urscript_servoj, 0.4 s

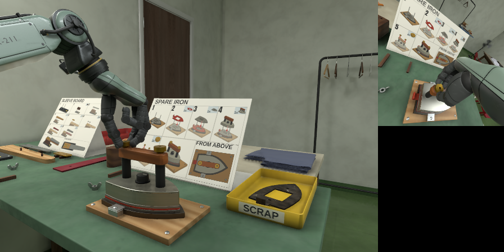R joints 2 7 105 -17 -79 26, 616 -55 1005, 0 0 -100, 87 -50 0, 15, tips 13 39 148, 32 74 149, 8 72 149, -13 50 68. Torso joints 823. Base. Camera 165 -450 1108, 89 44 -12, 44 -90 0
servoj([0.0274, 0.1296, 1.8343, -0.2917, -1.3852, 0.4599])
rq_move(222)
set_thumb([0.013, 0.039, 0.148])
set_index([0.032, 0.074, 0.149])
set_middle([0.008, 0.072, 0.149])
set_ring([-0.013, 0.050, 0.068])
set_torso([0.823])
set_base([0.000, 0.000, 0.0000])

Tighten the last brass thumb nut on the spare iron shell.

servoj([-0.0500, 0.1762, 1.7738, -0.4798, -1.5067, 0.7923])
rq_move(253)
set_thumb([0.028, 0.070, 0.136])
set_index([0.029, 0.061, 0.144])
set_middle([0.007, 0.058, 0.142])
set_ring([-0.014, 0.052, 0.067])
set_base([0.000, 0.000, 0.0004])
